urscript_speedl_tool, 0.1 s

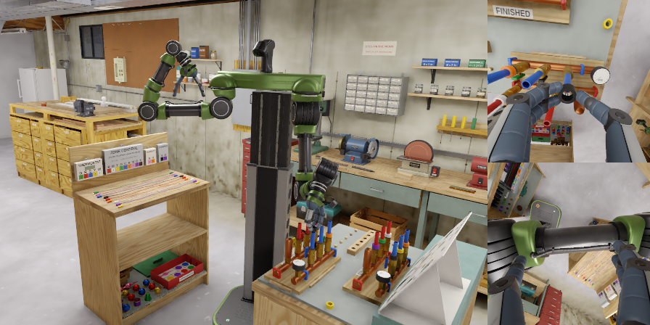R -278 180 1945, 0 100 0, -100 0 -3, 126, tips 0 -75 146, 12 74 147, -12 74 147. L 293 631 1351, 0 100 0, -65 0 -76, 19, tips 0 18 145, 12 -17 146, -12 -19 146. Base. Camera 1733, 1 27 96, 100 -3 0

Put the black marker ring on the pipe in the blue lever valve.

speedl(in_tool([0.000, 0.000, 0.000, 0.00, 0.00, 0.00]), a=5) # right
rq_move(0) # right
set_thumb([0.000, 0.000, 0.000]) # right
set_index([0.000, 0.000, 0.000]) # right
set_middle([0.000, 0.000, 0.000]) # right
speedl(in_tool([0.010, -0.005, 0.045, 0.00, -0.03, 0.00]), a=5) # left
rq_move(248) # left
set_thumb([0.000, 0.000, 0.000]) # left
set_index([0.000, 0.000, 0.000]) # left
set_middle([0.000, 0.000, 0.000]) # left
set_base([0.000, 0.000, 0.00])
